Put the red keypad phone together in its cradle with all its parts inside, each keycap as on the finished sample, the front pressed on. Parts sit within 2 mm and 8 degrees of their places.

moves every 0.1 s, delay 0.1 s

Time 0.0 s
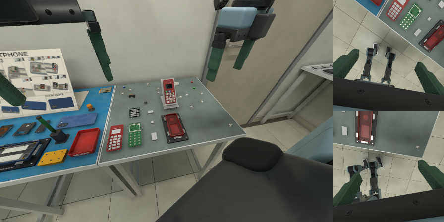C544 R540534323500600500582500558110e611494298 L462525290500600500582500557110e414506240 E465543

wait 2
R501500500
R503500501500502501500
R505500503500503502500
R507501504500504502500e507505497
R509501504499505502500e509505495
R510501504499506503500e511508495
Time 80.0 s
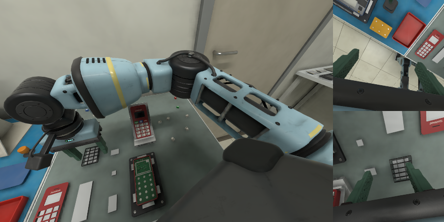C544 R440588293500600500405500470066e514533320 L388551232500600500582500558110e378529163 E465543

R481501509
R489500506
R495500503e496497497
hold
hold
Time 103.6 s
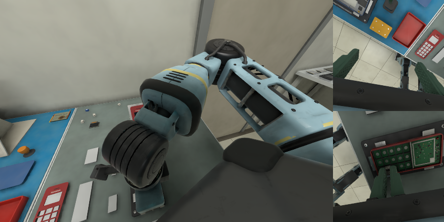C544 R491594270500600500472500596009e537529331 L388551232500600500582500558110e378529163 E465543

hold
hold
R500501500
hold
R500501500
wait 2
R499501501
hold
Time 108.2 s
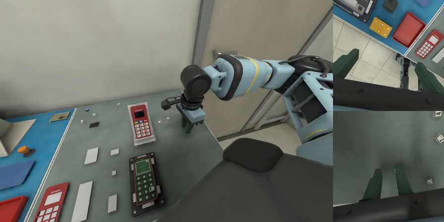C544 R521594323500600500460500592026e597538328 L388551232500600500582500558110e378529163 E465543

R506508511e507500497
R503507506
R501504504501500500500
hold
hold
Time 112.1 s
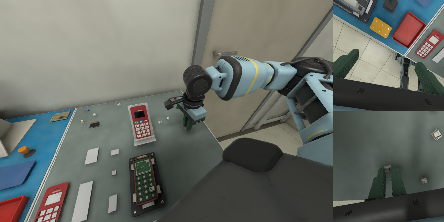C544 R522595326500600500453500588013e599539327 L387551232500600500582500558110e378529163 E465543

R487494478500483500500
R486498478499482500500e481494508
R486499478499482500500e481493507
R486499478500482500500
R486499478500481500500
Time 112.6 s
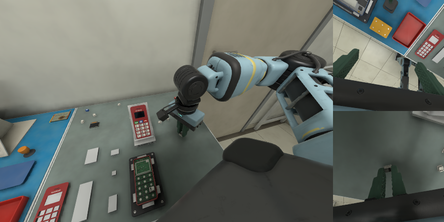C544 R515592314500600500428500569013e590536331 L388551232500600500582500558110e378529163 E465543

R485500478500482500500
R485500479500482500500
R486499479500482500500
R487499478499482500500
R487499477499481500500e474495504
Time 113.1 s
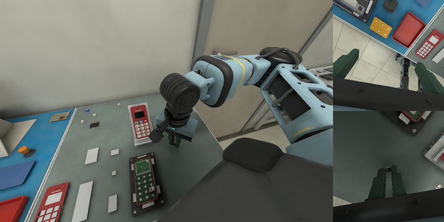C544 R507591303500600501409500541013e577534334 L387551232500600500582500558110e378529163 E465543

R486499477500482501500e473494502
R486499477500482501500
R486499478500482500500
R486499479500482500500
R486499479499482500500
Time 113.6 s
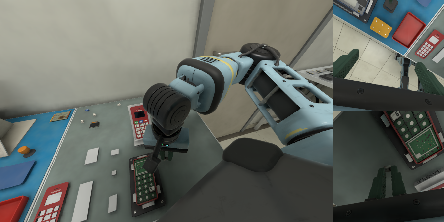C544 R500591290500600500400500507013e562532335 L388551232500600500582500558110e378529163 E465543

R487500478499482500500
R487500479500484500500
R488501481500488501500e474496496
R489503484500491501500
R492504489500494500500
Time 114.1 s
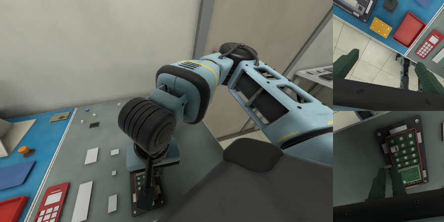C544 R493590279500600500403500477013e547531334 L388551232500600500582500558110e378529163 E465543

R495504493
R497503495
R499502497
hold
hold
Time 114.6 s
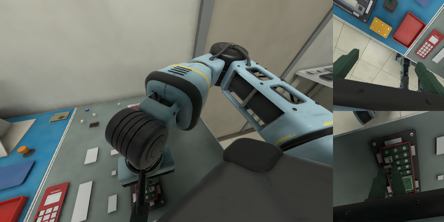C544 R490592275500600500404500472013e541532333 L388551232500600500582500558110e378529163 E465543

hold
R498501499
R496502498500499500500
R497503499
R499504500
hold
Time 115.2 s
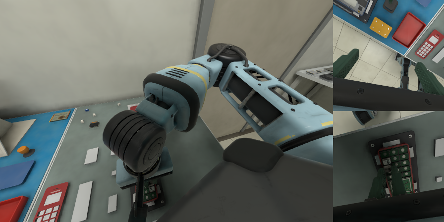C544 R489593274500600500404500471013e540532332 L388551232500600500582500558110e378529163 E465543

hold
R499500500
hold
hold
hold
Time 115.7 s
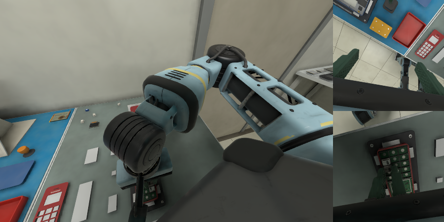C544 R489593274500600500404500471013e540533332 L388551232500600500582500558110e378529163 E465543

hold
R500501500
hold
R500501500
R500501500
hold
R500501500
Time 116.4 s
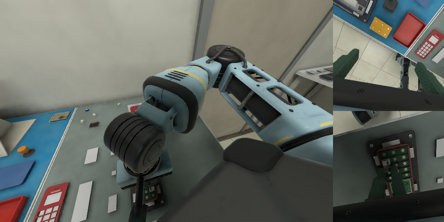C544 R489594274500600500404500471013e540533332 L388551232500600500582500558110e378529163 E465543

R500500500
hold
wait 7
R501501500
hold
hold
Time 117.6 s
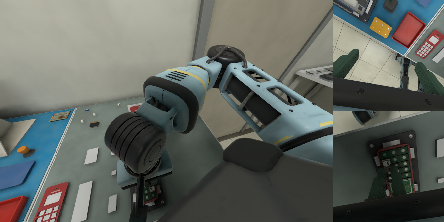C544 R489594274500600500404500471013e540533332 L388551232500600500582500558110e378529163 E465543

hold
R500501500
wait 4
R500500500500500500509
hold
hold
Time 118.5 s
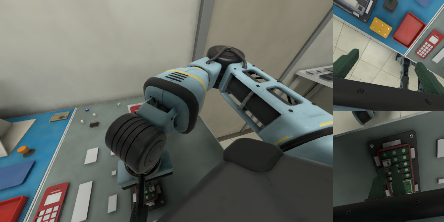C544 R489594274500600500404500471017e540533332 L388551232500600500582500558110e378529163 E465543

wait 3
R500499500
R500496501
R500491505
R500487510
R499484517
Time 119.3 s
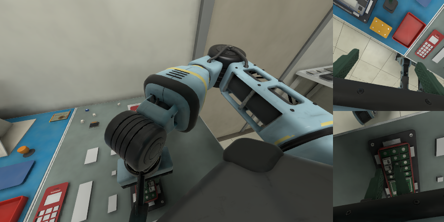C544 R489592275500600500404500471022e541532333 L388551232500600500582500558110e378529163 E465543

R499481523
R498478530
R496476535
R495475536500502500500
R495475536500504500500e516488499
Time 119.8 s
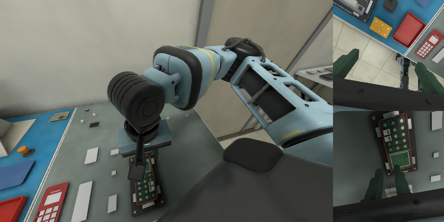C544 R488582289500600500404500471022e551529334 L388551232500600500582500558110e378529163 E465543

R494475535500507500500
R494475535500510500504
R495477536501513500500
R495478537501515500500
R494481538500515500497
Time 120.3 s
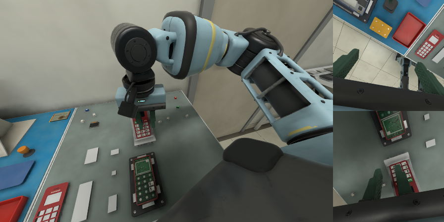C544 R485568308500600499401500486026e558524334 L388551232500600500582500558110e378529163 E465543

R493485538500515500500
R492490539501515500500e496494498
R490493541501514500500e493494498
R489495541501514500500
R489499540501513500500
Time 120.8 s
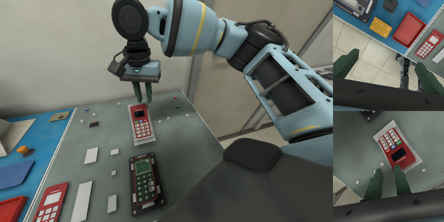C544 R481560329500600500401500514023e557521333 L388550232500600500582500558110e378529164 E465543

R490507539500510500500
R490514536500508500500
R492523532501506500500
R493530527501503500500e491510501
R495536519
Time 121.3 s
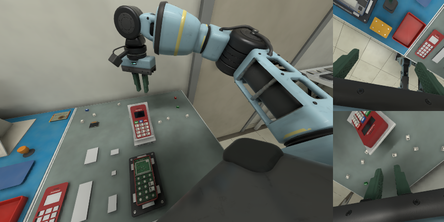C544 R476565349500600500405500532023e550525333 L388551232500600500582500558110e378529163 E465543

R495537511
R496540504
R497539498
R499536496
R500531496
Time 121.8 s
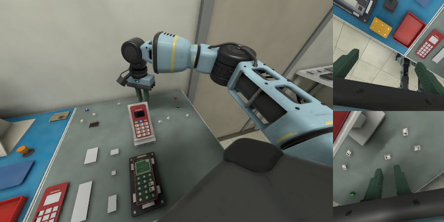C544 R474585354500600500406500533023e548534334 L388550232500600500582500558110e378529163 E465543

R501523497e502508501
R501516497
R500508498
R500505499
R499502500
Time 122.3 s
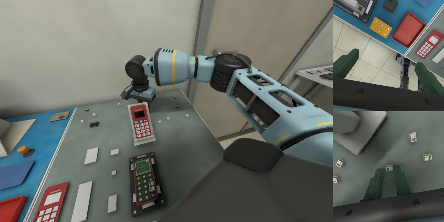C544 R474597353500600500405500533023e549539335 L388551232500600500582500558110e378529164 E465543

hold
R500500500
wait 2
R500502500
R499503500
R499504501
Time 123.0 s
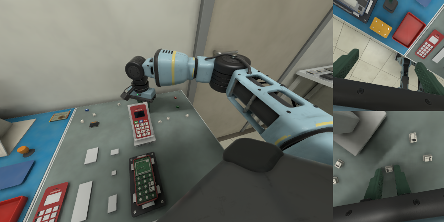C544 R474598353500600500405500533023e549539335 L388551232500600500582500558110e378529163 E465543

R500504501
hold
R500501500
hold
hold
hold
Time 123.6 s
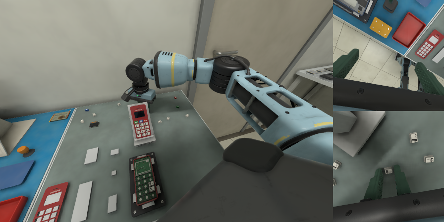C544 R474599353500600500406500533023e548540335 L388551232500600500582500558110e378529163 E465543

hold
hold
hold
R500501500
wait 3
R500500500500500500496
hold
R500500500500500500496
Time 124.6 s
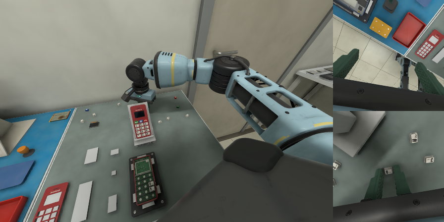C544 R474599353500600500405500533019e548540335 L388551232500600500582500558110e378529163 E465543

hold
R500500500500500500496
hold
R500500500500500500497
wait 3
R500498500
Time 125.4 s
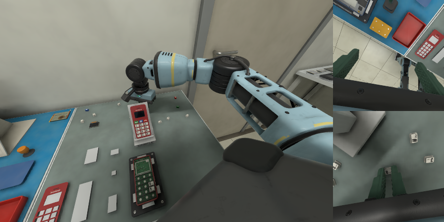C544 R474599353500600500405500533013e548540335 L388551232500600500582500558110e378529163 E465543

R500494500
R499487501
R499481502
R500473503
R500466505500501500500e498482498
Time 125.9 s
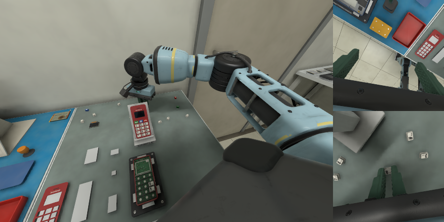C544 R473593354500600500405500533013e548538335 L388551232500600500582500558110e378529163 E465543

R500460505500503500500e497479497
R501459502500504500500e497480497 Le500499499
R502461497500508500500e499481497
R502464493500511500500e499482497
R503466490500514500500e501483497
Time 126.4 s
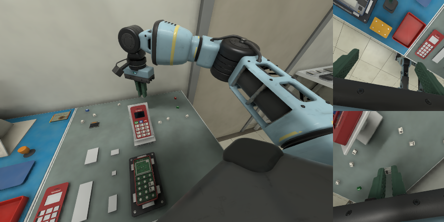C544 R474573354500600500409500542013e547528333 L388551232500600500582500558110e378529163 E465543

R503470488500517500500e503485497
R504478486500518499500e504488497
R504483484500518500500e505490498
R505490481499518500500e508493499
R505495480499518500500
